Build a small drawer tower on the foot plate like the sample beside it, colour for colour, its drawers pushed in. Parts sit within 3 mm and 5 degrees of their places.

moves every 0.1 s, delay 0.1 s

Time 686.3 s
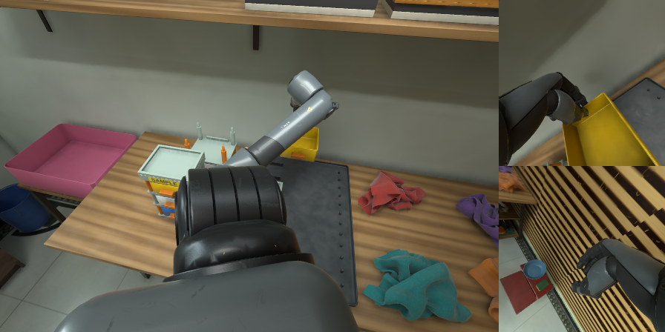C545 R605603106499600503597500524028t517524624i525569625m506568625r487541567e501586112 L542621424499600502475501403000t516459623i524446624m506446624r487458557e478603335 E580545

L450488508
L448490508
L448491508
L449491508500501500500
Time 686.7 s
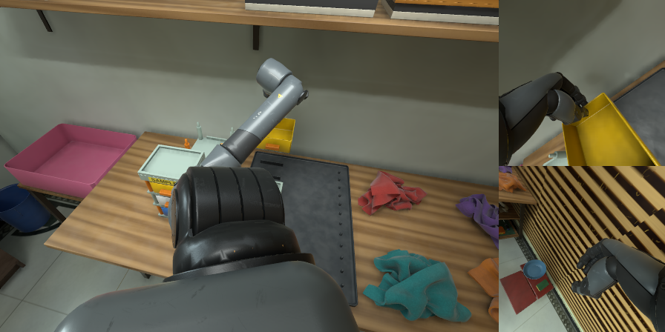C545 R605603106499600503597500524028t517524624i525569625m506568625r487541567e501586112 L520616428499600501475501403000t516459623i524446624m506446624r487458557e468602332 E580545

L449491508e477491495
L448491508
L448490509
L448492509
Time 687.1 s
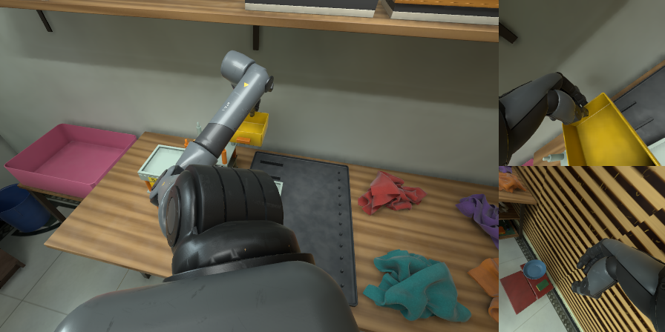C545 R605603106499600503597500524028t517524624i525569625m506568625r487541567e501586112 L497612431499600501474501404000t516459623i524446624m506446624r487458557e459598330 E580545

L449494508
L451498508
L458505507
L468511505
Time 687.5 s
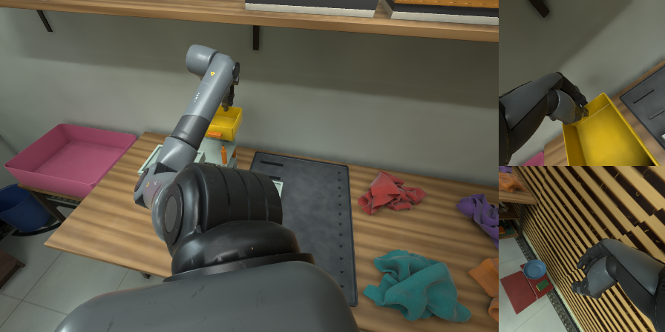C545 R605603106499600503597500524028t517524624i525569625m506568625r487541567e501586112 L475611435499600501474501404000t516459623i524446624m506446624r487458557e453595329 E580545

L481513503
L492512501
L498508500
hold
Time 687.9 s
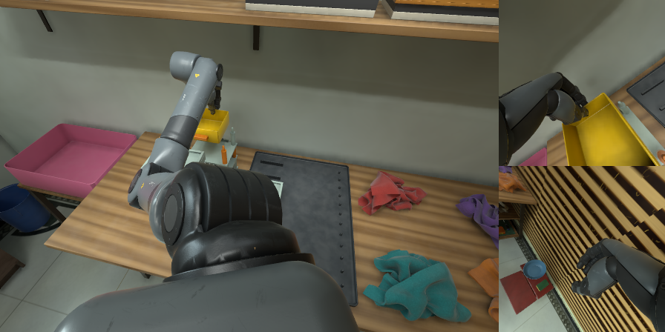C545 R605603106499600503597500524028t517524624i525569625m506568625r487541567e501586112 L468617436499600501474501404000t516459623i524446624m506446624r487458557e453595328 E580545

hold
L500499500499501500500
Lt507468483r500499500
hold
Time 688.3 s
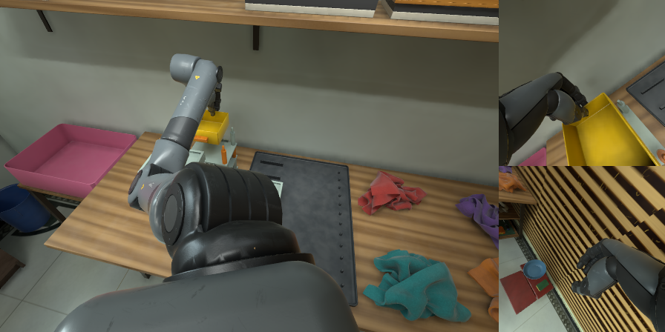C545 R605603106499600503597500524028t517524624i525569625m506568625r487541567e501586112 L468617436499600500473500404000t517459623i524446624m506446624r487458557e453595328 E580545

hold
L500503498
L500507498499501500500
L500510499
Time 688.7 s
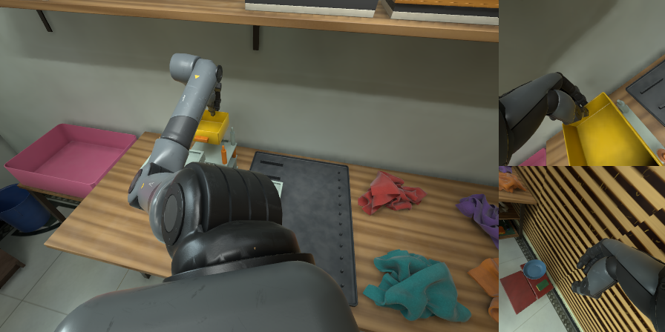C545 R605603106499600503597500524028t517524624i525569625m506568625r487541567e501586112 L468618435499600500472500404000t517459623i524445624m506446624r486457557e453595328 E580545

L500511500
L500513500
L500514500
L500515500
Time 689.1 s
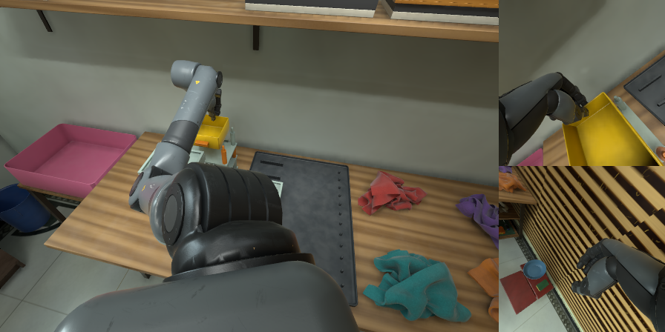C545 R605603106499600503597500524028t517524624i525569625m506568625r487541567e501586112 L468623435499600499472499404000t517459623i524445624m506446624r486457557e453597327 E580545

L500517500
L500519499
L500519500
L500517500
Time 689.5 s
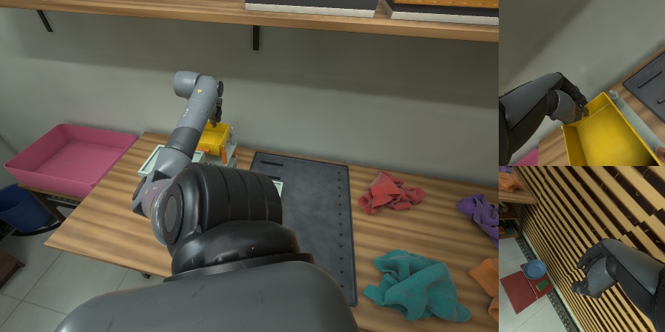C545 R605603106499600503597500524028t517524624i525569625m506568625r487541567e501586112 L468631435499600499472499404000t517459623i524445624m506446624r486457557e455599325 E580545

L500515500
L500512501
L501508501
L501505501
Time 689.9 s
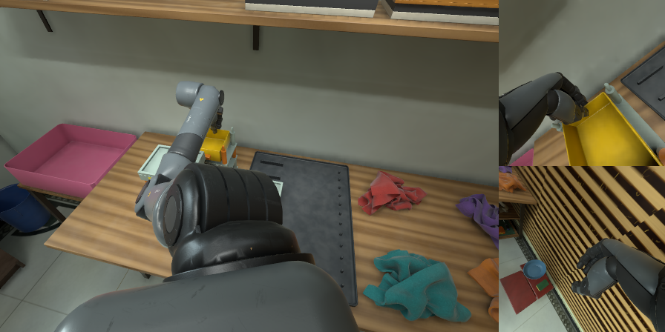C545 R605603106499600503597500524028t517524624i525569625m506568625r487541567e501586112 L468637436499600499472499404000t517459623i524446624m506446624r486457557e456600325 E580545

L500504501
hold
hold
hold
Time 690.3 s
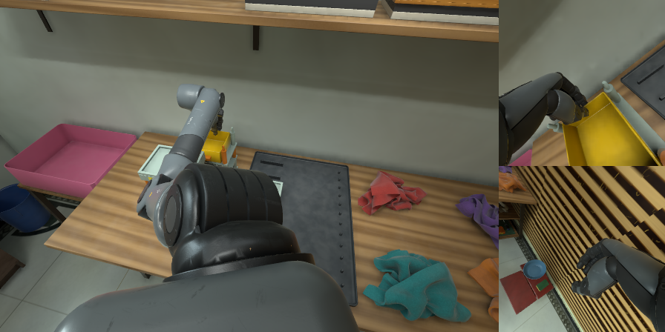C545 R605603106499600503597500524028t517524624i525569625m506568625r487541567e501586112 L468638436499600500472499404000t517459623i524446624m506446624r486457557e456600325 E580545

hold
hold
L500501501
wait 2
Li499518491
hold
Lt505475489i499514494m500511494
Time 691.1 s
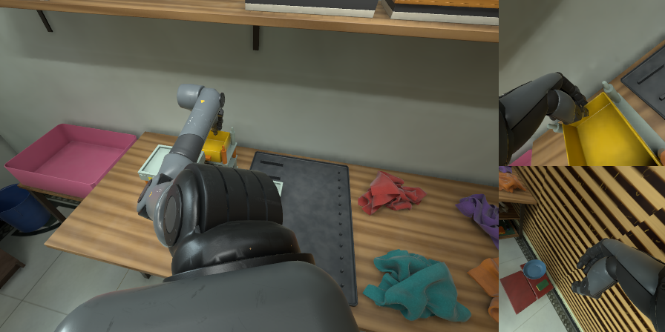C545 R605603106499600503597500524028t517524624i525569625m506568625r487541567e501586113 L468638436499600500472499404000t517459623i524446624m506446624r486457557e456600326 E580545

L500500500t501491497i500505498m500504498
Lt500501500i500499500m500499500
L500500500t500501500i500498500
L500499500t500501500i500498500m500498500
Lt500501500i500498500m500498500
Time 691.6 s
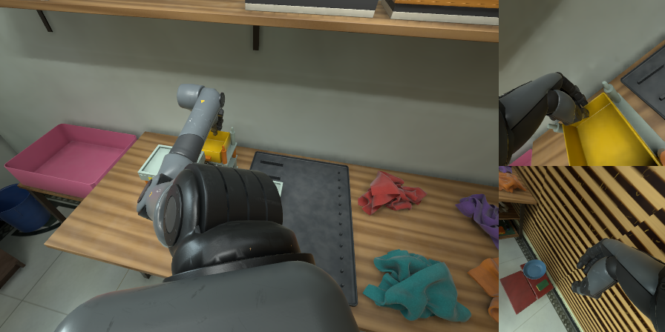C545 R605603106499600503597500524028t517524624i525569625m506568625r487541567e501586112 L468638436499600499472499404001t517462624i524444624m506445624r486457557e456600325 E580545

L500496501t500506500i500495500m500494500r500501502
L500487501500499500500t500513499i501489500m500489500r500501505
L501476500500497500500t500513499i501488500m500488500r500501505
L504467499498492500500t500509500i501492500r500501506
